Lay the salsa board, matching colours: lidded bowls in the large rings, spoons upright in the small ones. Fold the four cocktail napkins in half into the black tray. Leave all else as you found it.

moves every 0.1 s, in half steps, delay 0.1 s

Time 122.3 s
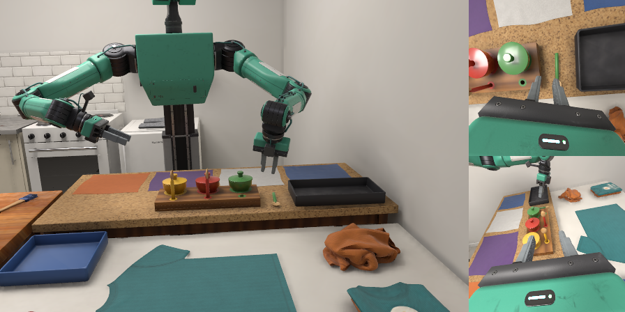C514 R417562566591542505505500400050e309538636 L529596579495592538598513482024e560537646

L521528508519478479500e467490469
L516550506513484485500
L511566506509492490500
L507562506
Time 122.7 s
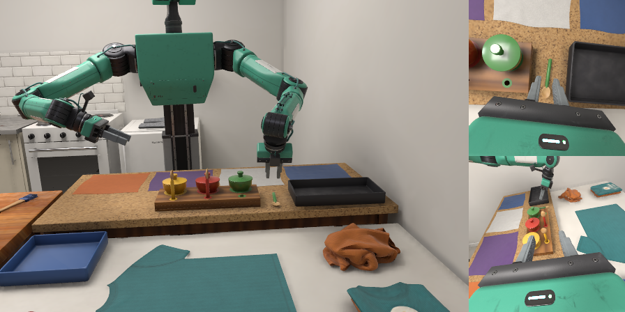C514 R417562566591542505505500400050e309538636 L533605580501587549600501497024e553538642

L503544503
L503522503
L502506504
hold
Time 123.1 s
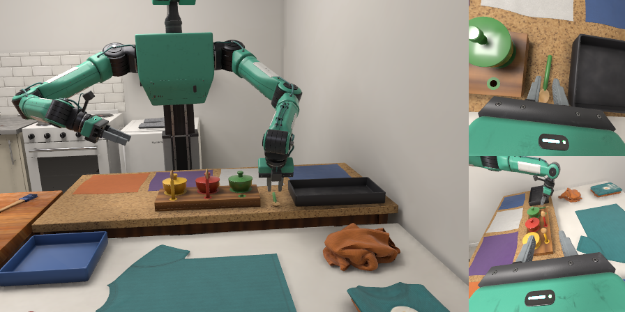C514 R417562566591542505505500400050e309537636 L533613581502587550600500497024e551540642

hold
L499510503500498500500
L499524503
L499530503
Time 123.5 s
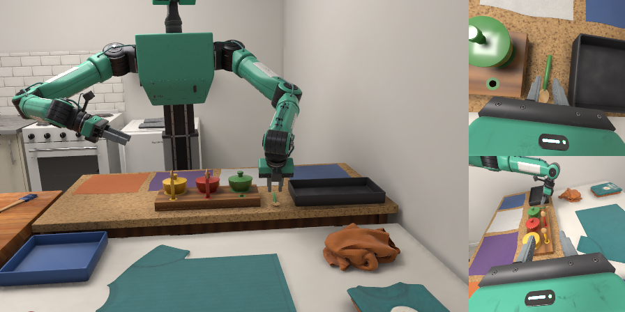C514 R417562566591542505505500400050e309538636 L533614581501587550600500498024e550541642

L501528502
L501522502
L499516503
L499508503
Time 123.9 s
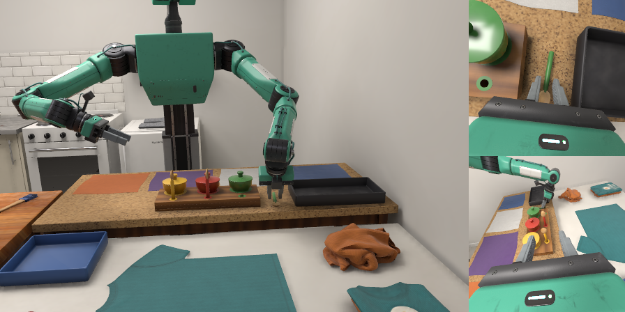C514 R417562566591542505505500400050e309538636 L533620581501587550600500498024e547543641

hold
hold
L502498504
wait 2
L499500503
L499502503
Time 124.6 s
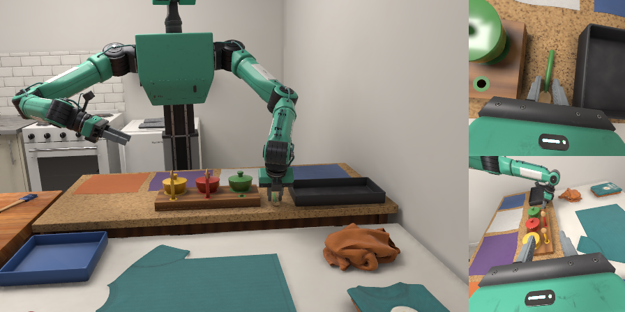C514 R417562566591542505505500400050e309538636 L533621581501587550600500498024e547543641

L499504503
L502506504
L502506504
L502506504
